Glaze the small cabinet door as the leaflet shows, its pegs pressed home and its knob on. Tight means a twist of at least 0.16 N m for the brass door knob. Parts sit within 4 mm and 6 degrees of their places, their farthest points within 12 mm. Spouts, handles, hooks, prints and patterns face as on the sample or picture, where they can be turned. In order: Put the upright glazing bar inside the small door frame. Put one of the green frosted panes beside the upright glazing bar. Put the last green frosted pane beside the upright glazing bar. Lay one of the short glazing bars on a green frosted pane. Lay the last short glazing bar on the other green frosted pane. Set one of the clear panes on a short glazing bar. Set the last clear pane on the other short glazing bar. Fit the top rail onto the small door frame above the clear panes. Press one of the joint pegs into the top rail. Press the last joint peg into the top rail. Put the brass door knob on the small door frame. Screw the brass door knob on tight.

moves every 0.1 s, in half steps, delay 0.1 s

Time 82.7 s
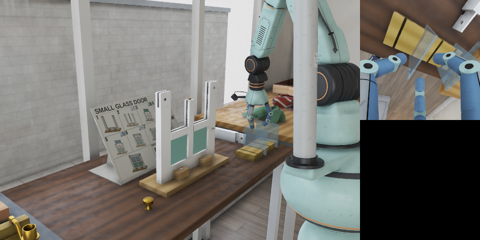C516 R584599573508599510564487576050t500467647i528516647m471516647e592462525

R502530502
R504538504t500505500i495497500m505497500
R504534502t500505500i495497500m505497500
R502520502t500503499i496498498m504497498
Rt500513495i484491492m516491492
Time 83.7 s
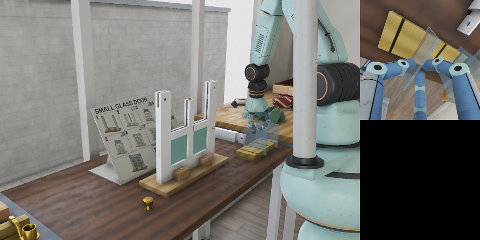C516 R585606574508599510564487576019t500480645i514508644m486508644e590466531

Rt500509501i493496501m507496501
Rt500515499i492495501m508495501
Rt500517497i492496500m508495500
Rt500512497i496498500
Rt500513496i496498500m503498500
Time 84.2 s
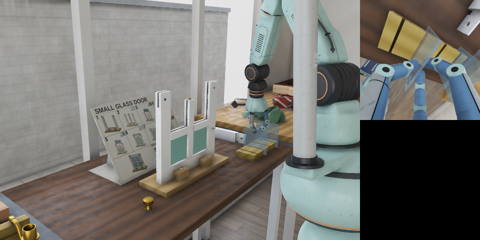C516 R585606574508599510564487576009t500491646i512508647m488508647e590466531

Rt500517493i495496499m504496499
Rt500520490i493493497m506493497
Rt500520488i493489495m507489495
Rt500519486i492484492m508485493
Rt500518485i493480491m508481491
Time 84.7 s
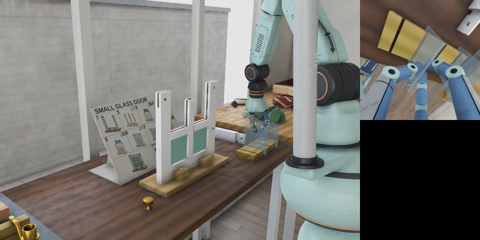C516 R585606574508599510564487576007t500496646i511511648m489511648e590466531

hold
hold
hold
R498480498
R498460498500498500500
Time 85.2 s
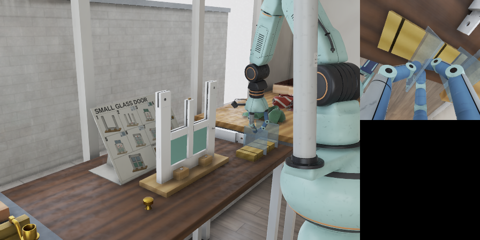C516 R585605574508599510564487576006t500494645i511508647m489508647e590465530

R496448494500496500500
R492442488500492500500
R482440474498480500500
R474440462496470500500
R468440452496464500500
